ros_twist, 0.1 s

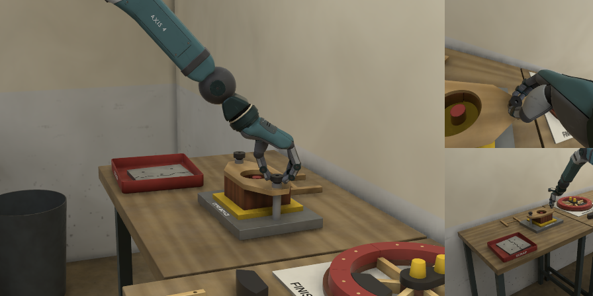R 653 -411 977, 16 12 -98, 62 -78 1, 22, tips 15 30 123, 24 66 125, 7 67 125. Base. Camera -231 -1350 1361, 60 76 -24, 79 -62 0

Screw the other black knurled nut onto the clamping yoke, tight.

twist: {linear: {x: -0.004, y: 0.001, z: 0.002}, angular: {x: 0.22, y: -0.39, z: -0.50}}
gripper: {position: 0.007}
thumb: {thumb_x: 0.000, thumb_y: 0.000, thumb_z: 0.000}
index: {index_x: 0.000, index_y: 0.000, index_z: 0.000}
middle: {middle_x: 0.000, middle_y: 0.000, middle_z: 0.000}
cmd_vel: {linear: {x: 0.000, y: 0.000}, angular: {z: 0.00}}
